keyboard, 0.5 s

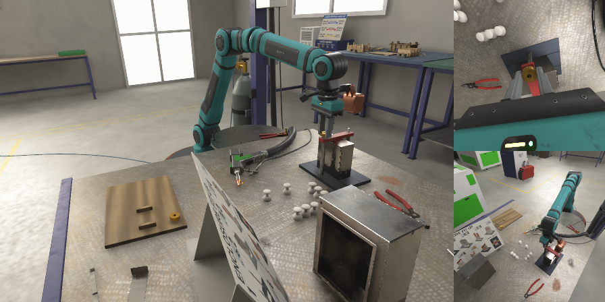R 322 384 992, 0 100 0, -34 0 94, 29. Camera 562, -2 40 91, 100 5 0

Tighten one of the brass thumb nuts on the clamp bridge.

> f1 e60 x29
